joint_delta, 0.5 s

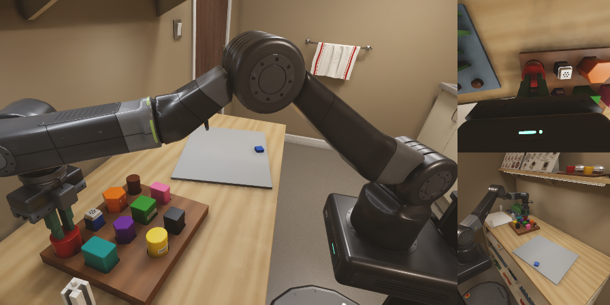R joints -24 69 31 0 80 32, 751 242 87, 0 0 -100, -13 -99 0, 13. Torso joints 499. Camera 384 537 497, 13 -86 -50, -98 -20 8

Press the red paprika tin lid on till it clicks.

R522422602503474454500
